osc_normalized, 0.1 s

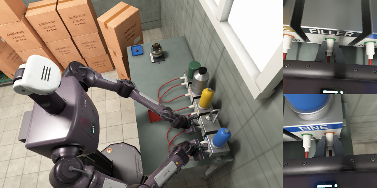R 690 -123 56, 68 0 -73, 1 -100 0, 16. L 689 33 56, 68 0 -73, 0 -100 0, 16. Base. Camera 409 -377 1198, -4 54 -84, 98 -13 -13

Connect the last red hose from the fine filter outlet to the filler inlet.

[0.000, 0.000, 0.000, 0.000, 0.000, 0.000, 0.31, 0.000, 0.000, 0.000, 0.000, 0.000, 0.000, 0.31, -0.002, 0.000, 0.000]
